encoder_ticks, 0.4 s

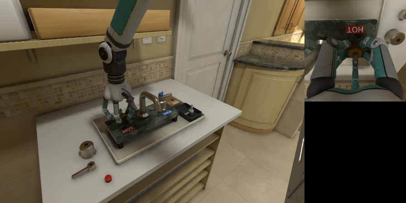R joints -8 54 88 0 39 -18, 647 81 110, 0 0 -100, 90 43 0, 46, tips 0 -31 147, 30 -10 147, 18 25 147, -18 25 146, -30 -10 147. Torso joints 861. Base. Camera 205 346 469, 61 -61 -51, -71 -71 0
1959,2660,3044,2045,2489,1847,46,0,-31,147,30,-10,147,18,25,147,-18,25,146,-30,-10,147,861,0,0,2048

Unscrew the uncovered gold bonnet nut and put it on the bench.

1958,2659,3048,2046,2484,2404,46,0,-32,147,31,-10,147,18,26,147,-18,25,147,-30,-10,147,861,0,0,2048
